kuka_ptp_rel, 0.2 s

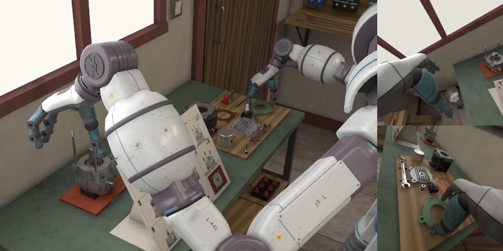R joints -1 48 28 82 84 -81 -61, 440 -682 38, -6 10 -99, 81 59 1, 59, tips 22 4 153, 22 112 155, 8 55 93. L joints 57 49 -11 107 50 -100 20, 691 419 440, 0 0 -100, -100 0 0, 119, tips 21 14 152, 30 -130 154, 6 -130 154. Torso joints 549. Base. Camera 178 1207 1038, 25 -82 -51, -95 -31 3

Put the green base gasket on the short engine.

R: PTP_REL {A1 0.12, A2 -0.07, A3 -0.17, A4 -0.28, A5 -0.04, A6 0.11, A7 -0.23}
R: GRIP(59.1)
L: PTP_REL {A1 0.04, A2 -0.03, A3 -0.05, A4 -0.01, A5 -0.03, A6 -0.02, A7 0.01}
